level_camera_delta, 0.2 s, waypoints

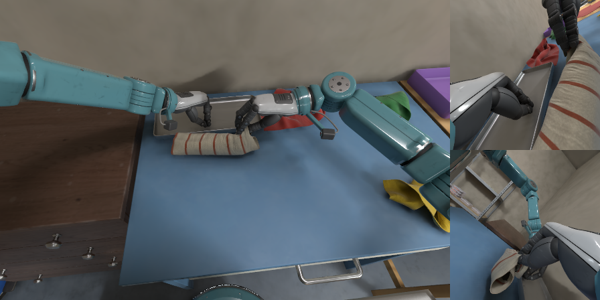R 41 392 342, -61 79 -6, -79 -62 -4, 0, tips 13 40 125, 18 51 125, 5 48 126. L -55 461 433, 29 96 3, -64 22 -73, 0, tips 13 -41 124, 21 -47 125, 5 -49 124. Base. Head -6 54. Camera 1262, 0 81 58, 100 0 0

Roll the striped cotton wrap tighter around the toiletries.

R500501500500500500501t504519493i502487495m500494497 L499505500500500500500t503490497i500503498m500502499 B500500500
